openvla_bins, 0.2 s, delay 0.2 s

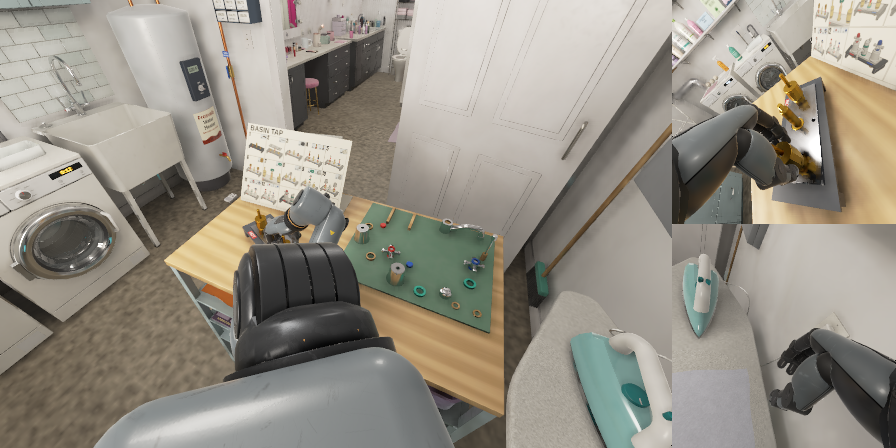R 519 464 147, 0 74 67, 92 -27 30, 34, tips 17 21 123, 26 72 125, 6 72 125, -15 72 121. L -149 61 792, 0 73 68, 92 26 -28, 33, tips 17 -23 124, 26 -71 125, 6 -73 125, -13 -40 66. Base. Head 77 43. Camera 1550, 0 -74 -68

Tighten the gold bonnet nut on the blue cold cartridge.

128 128 128 128 128 128 92 128 128 128 128 128 128 128 128 128 128 128 128 128 128 128 128 145 144 41 128 128 128 128 129 128 128 128 128 128 128 128 128 128 128 128 128
